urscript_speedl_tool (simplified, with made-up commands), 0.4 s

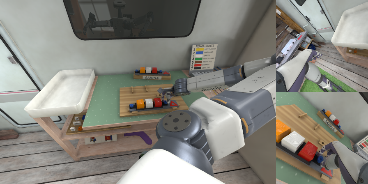R 186 496 518, 0 100 1, -13 -1 99, 1, tips 2 35 125, 28 59 126, 7 45 70, -10 41 62, -21 41 56. L -493 294 210, 0 100 0, 86 0 -52, 96, tips 15 12 123, 21 -106 124, 4 -106 125, -13 -107 122, -28 -104 102. Base. Head -59 39. Camera 552, 0 63 78, 100 0 0

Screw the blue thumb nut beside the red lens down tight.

right: speedl(in_tool([0.000, 0.000, 0.000, 0.00, 0.00, 0.00]), a=5)
right: rq_move(255)
right: set_thumb([0.012, -0.003, -0.004])
right: set_index([-0.012, 0.005, -0.002])
right: set_middle([0.000, 0.000, 0.000])
right: set_ring([0.000, 0.000, 0.000])
right: set_little([0.000, 0.000, 0.000])
left: speedl(in_tool([0.000, 0.000, 0.000, 0.00, 0.00, 0.00]), a=5)
left: rq_move(0)
left: set_thumb([0.000, 0.000, 0.000])
left: set_index([0.000, 0.000, 0.000])
left: set_middle([0.000, 0.000, 0.000])
left: set_ring([0.000, 0.000, 0.000])
left: set_little([0.000, 0.000, 0.000])
set_base([0.000, 0.000, 0.000])
set_head([0.00, 0.00])
